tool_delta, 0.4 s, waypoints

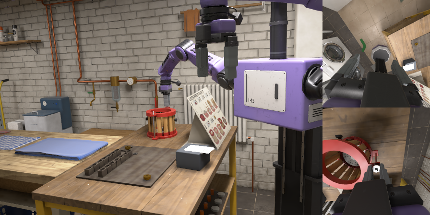R 19 326 1824, 0 100 0, 29 0 96, 21. L 131 58 721, 0 100 0, -49 0 87, 94. Base. Camera 494, -1 19 98, 100 6 0

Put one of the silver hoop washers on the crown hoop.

R500500508500500500479 L500500500 B500500500
